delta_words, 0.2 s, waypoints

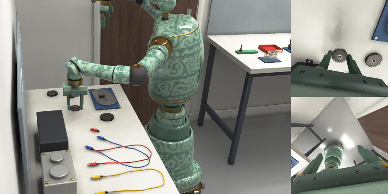R -209 701 2342, 0 100 0, 15 0 99, 110. L -274 887 1561, -1 100 -1, 98 1 21, 47. Base. Camera 948, 3 46 89, 100 -7 0

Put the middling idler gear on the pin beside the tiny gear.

R right 0 L up 1 close 10 B500500500
